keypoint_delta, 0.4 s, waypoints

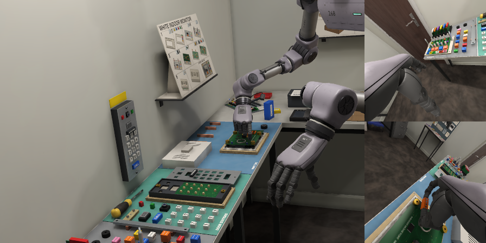R 204 648 1721, 0 100 0, -19 0 -98, 12, tips 15 27 108, 22 63 109, 5 44 64, -12 42 57, -27 39 52. L 204 483 909, 0 100 0, 93 0 36, 96, tips 15 12 123, 26 -105 124, 5 -106 125, -16 -106 122, -40 -102 103. Base. Camera 706, -3 30 95, 99 11 0

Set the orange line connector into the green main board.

R527485593504500487499499514t501507498i499492496m500500500r500501499l500501499 L500500500500500499500499499 B500500500
